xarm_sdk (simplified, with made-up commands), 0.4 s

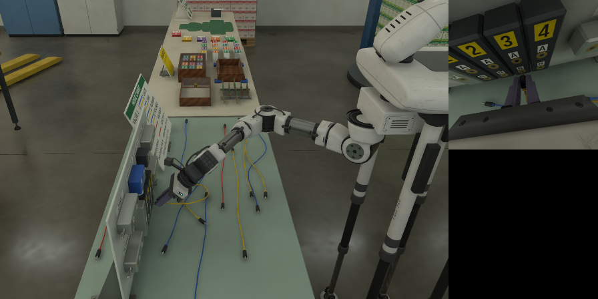R 936 77 103, 71 1 -70, 1 -100 -1, 12. Base. Camera 763 1075 939, -4 -85 -53, -100 4 1
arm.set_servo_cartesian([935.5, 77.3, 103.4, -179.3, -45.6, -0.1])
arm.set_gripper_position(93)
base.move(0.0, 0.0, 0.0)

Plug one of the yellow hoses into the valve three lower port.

arm.set_servo_cartesian([952.7, 77.8, 101.2, -179.1, -46.6, -0.7])
arm.set_gripper_position(0)
